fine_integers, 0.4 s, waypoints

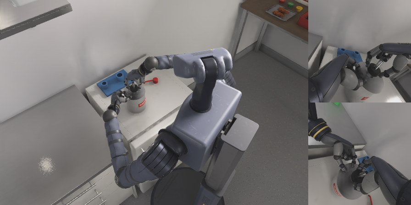R 518 -139 178, 0 2 -100, 93 36 1, 39, tips 14 20 124, 24 74 125, 6 75 125, -10 41 58, -21 40 53. L 529 -91 150, -19 -88 -44, -98 22 -1, 12, tips 19 -26 124, 18 -61 123, 6 -44 72, -10 -41 64, -21 -39 58. Base. Camera -149 509 1220, 39 -48 -79, -80 -60 -3
51810,-13904,17850,-17682,-25813,-254,3885,1422,2025,12414,2376,7360,12520,624,7459,12518,-970,4087,5797,-2125,4009,5256,52905,-9105,14995,13319,-16747,8438,1167,1948,-2551,12404,1762,-6071,12319,634,-4365,7220,-956,-4059,6412,-2129,-3938,5793,0,0,0

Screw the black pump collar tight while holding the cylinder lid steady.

51878,-13807,17730,-24632,-19336,-218,3841,1373,1991,12419,2353,7491,12511,622,7572,12516,-969,4107,5855,-2074,3996,5247,52965,-9117,13957,13452,-16781,8241,1990,1468,-2317,12410,1479,-7053,12511,633,-4379,7174,-963,-4074,6343,-2055,-3917,5722,-8,-2,0
